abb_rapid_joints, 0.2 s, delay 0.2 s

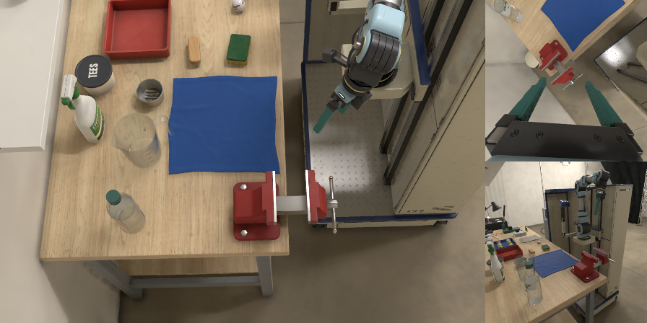R joints 7 -12 -8 102 -18 80 -55, 483 -297 372, 9 -32 -94, -66 69 -30, 80. Torso joints 643. Camera 1110 -425 1612, -39 -6 -92, 1 100 -6
MoveAbsJ [6.6,-12.0,-7.9,102.3,-18.4,79.9,-55.5], vmax, fine, tool0;
g_MoveTo 80.0;
Set_torso [643.3];

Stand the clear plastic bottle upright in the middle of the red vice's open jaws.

MoveAbsJ [10.1,-6.2,-17.4,101.4,-23.5,65.6,-82.4], vmax, fine, tool0;
